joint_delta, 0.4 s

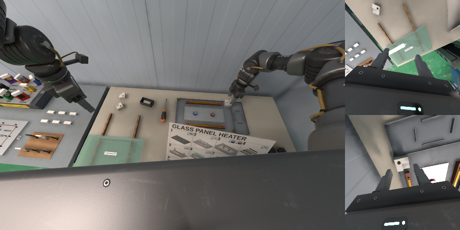R joints 89 40 -126 70 -55 11 42, 574 -433 924, 0 1 -100, -99 15 0, 58. L joints 132 46 -120 135 -72 21 -57, 392 303 1197, 0 0 -100, -79 -62 0, 70. Torso joints 872. Base. Camera 116 -4 1550, 49 -3 -87, -6 -100 0

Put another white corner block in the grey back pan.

R500503500500500500500500 L499495502501502501506500 B501500444
